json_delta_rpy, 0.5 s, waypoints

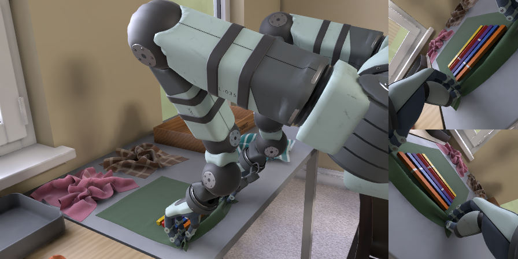R 423 -48 751, 6 0 -100, 100 0 6, 0, tips 13 35 102, 17 46 104, 3 45 104, -10 43 102. L 420 138 752, 2 0 -100, -100 0 -2, 0, tips 14 -37 102, 20 -47 105, 4 -44 103, -10 -42 102. Base. Camera 13 657 1223, 55 -77 -33, -82 -57 -4

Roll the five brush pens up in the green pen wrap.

{"right": {"position": {"x": 1.6, "y": -1.0, "z": -3.3}, "rotation": {"roll": -0.1, "pitch": 0.2, "yaw": -0.1}, "thumb": {"thumb_x": 2.0, "thumb_y": 17.0, "thumb_z": -8.0}, "index": {"index_x": 0.0, "index_y": -12.0, "index_z": -4.9}, "middle": {"middle_x": 0.0, "middle_y": -4.0, "middle_z": -2.0}, "ring": {"ring_x": 0.0, "ring_y": -0.1, "ring_z": 0.0}}, "left": {"position": {"x": 0.0, "y": 0.4, "z": -1.6}, "rotation": {"roll": 0.1, "pitch": 0.2, "yaw": 0.0}, "thumb": {"thumb_x": 2.4, "thumb_y": -22.1, "thumb_z": -12.2}, "index": {"index_x": -3.1, "index_y": 15.9, "index_z": -7.2}, "middle": {"middle_x": -0.5, "middle_y": 3.4, "middle_z": -2.1}, "ring": {"ring_x": 0.0, "ring_y": -0.4, "ring_z": 0.0}}, "base": {"forward": 0.1, "left": 0.0, "turn_left": 0.0}}
